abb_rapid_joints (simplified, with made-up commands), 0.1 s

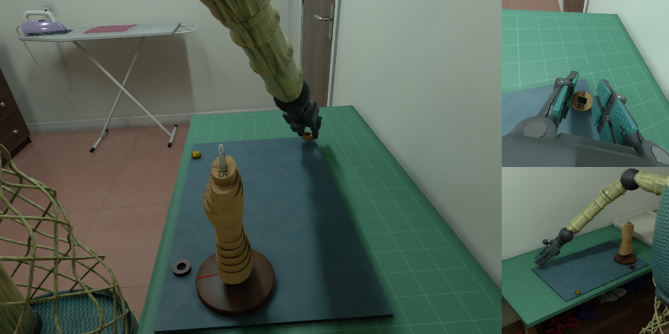R joints 89 0 41 68 1 0 -69, 881 233 60, 36 61 -70, 86 -51 -1, 33. Torso joints 818. Camera 653 -638 498, 5 84 -54, 99 -9 -5
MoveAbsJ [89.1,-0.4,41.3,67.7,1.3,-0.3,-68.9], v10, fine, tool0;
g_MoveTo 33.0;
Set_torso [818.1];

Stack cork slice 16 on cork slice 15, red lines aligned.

MoveAbsJ [97.5,-2.8,35.8,77.1,11.4,11.5,-61.2], v400, fine, tool0;
g_MoveTo 27.2;
